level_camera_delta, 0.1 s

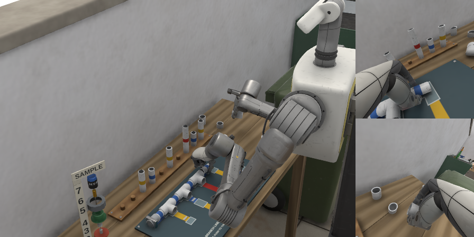R 233 1147 1895, -30 95 6, 19 0 98, 18, tips 14 25 134, 17 69 135, 7 48 68, -11 47 60. L 74 1212 1556, 12 98 17, 82 0 -57, 12, tips 15 -30 134, 17 -67 135, 7 -48 68, -11 -46 60. Base. Camera 1245, -2 52 85, 100 4 0

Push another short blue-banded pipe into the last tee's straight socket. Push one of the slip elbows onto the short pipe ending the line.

R500500495499493500485t501515497i502486496m500500500r500499500 L500500502500500500488t501486497i502513495m500500500r500500500 B500500500
